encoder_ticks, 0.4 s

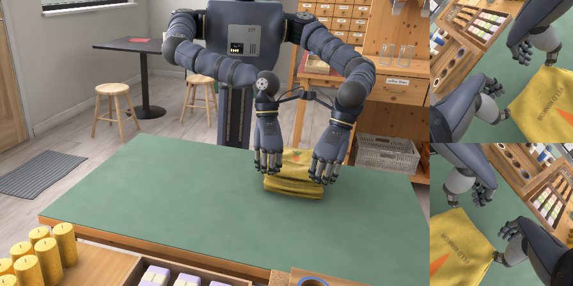R joints 84 4 -97 62 73 -67 64, 615 58 113, -30 8 -95, 95 3 -30, 36, tips 15 22 125, 21 72 125, 4 72 126, -13 73 122, -28 75 109. L joints 70 27 -67 60 75 -73 -7, 655 180 113, -29 10 -95, -77 57 29, 36, tips 15 -22 124, 21 -72 125, 4 -72 125, -13 -73 122, -28 -74 109. Torso joints 695. Base. Camera 1490 -128 583, -90 2 -43, 1 100 3
3007,2092,943,2758,2876,1283,2778,36,15,22,125,21,72,125,4,72,126,-13,73,122,-28,75,109,2848,2360,1289,2725,2903,1212,1967,36,15,-22,124,21,-72,125,4,-72,125,-13,-73,122,-28,-74,109,695,0,0,2048

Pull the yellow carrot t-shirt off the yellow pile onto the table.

3041,2122,925,2850,2830,1297,2843,36,15,22,125,21,71,125,4,72,125,-13,72,122,-28,75,109,2838,2410,1315,2811,2909,1231,1982,35,15,-21,124,21,-72,125,4,-71,125,-13,-72,122,-27,-74,109,697,0,0,2048
